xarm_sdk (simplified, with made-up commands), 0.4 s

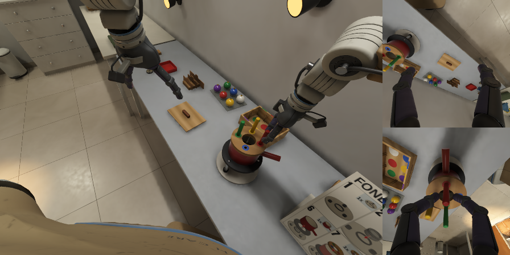R 471 -101 1042, 4 17 -98, -98 20 0, 26, tips 0 -22 146, 0 21 147. L 390 242 1192, 25 0 -97, -3 100 0, 126, tips 0 74 146, 0 -74 147. Base. Camera 90 27 1464, 60 21 -77, 34 -94 0
right.set_servo_cartesian([471.2, -100.6, 1042.4, -179.8, 10.0, -101.7])
right.set_gripper_position(176)
right.move_thumb(0.0, -21.5, 145.9)
right.move_index(0.0, 21.1, 146.6)
left.set_servo_cartesian([390.3, 242.3, 1192.2, -179.9, 14.2, -178.5])
left.set_gripper_position(850)
left.move_thumb(0.0, 74.2, 146.2)
left.move_index(0.0, -74.0, 146.7)
base.move(0.0, 0.0, 0.0)

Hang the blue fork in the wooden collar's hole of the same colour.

right.set_servo_cartesian([470.7, -106.9, 1096.2, -180.0, 9.9, -103.4])
right.move_thumb(0.0, -21.4, 145.9)
right.move_index(0.0, 21.7, 146.6)
left.set_servo_cartesian([390.2, 242.3, 1192.3, -179.9, 14.2, -178.5])
left.move_thumb(0.0, 74.5, 146.3)
left.move_index(0.0, -74.1, 146.7)
